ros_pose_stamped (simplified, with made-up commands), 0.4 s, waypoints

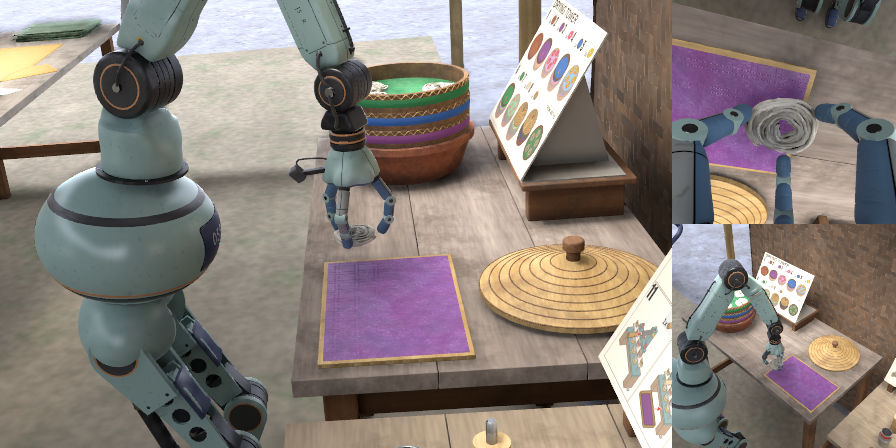R 342 -141 80, 1 0 -100, 31 95 0, 73, tips 0 -45 147, 39 22 146, -39 22 147. Base. Camera 387 -1579 690, -5 92 -38, 100 2 -8
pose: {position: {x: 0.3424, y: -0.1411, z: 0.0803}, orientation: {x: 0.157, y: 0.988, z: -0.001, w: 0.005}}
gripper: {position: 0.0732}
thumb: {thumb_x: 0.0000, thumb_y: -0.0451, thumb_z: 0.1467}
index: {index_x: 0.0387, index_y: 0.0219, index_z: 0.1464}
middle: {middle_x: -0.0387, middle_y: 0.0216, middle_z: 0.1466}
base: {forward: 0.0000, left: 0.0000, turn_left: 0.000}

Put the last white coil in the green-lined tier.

pose: {position: {x: 0.3608, y: -0.0590, z: 0.1397}, orientation: {x: 0.156, y: 0.988, z: 0.001, w: 0.001}}
gripper: {position: 0.0579}
thumb: {thumb_x: 0.0000, thumb_y: -0.0331, thumb_z: 0.1447}
index: {index_x: 0.0227, index_y: 0.0129, index_z: 0.1434}
middle: {middle_x: -0.0237, middle_y: 0.0136, middle_z: 0.1436}
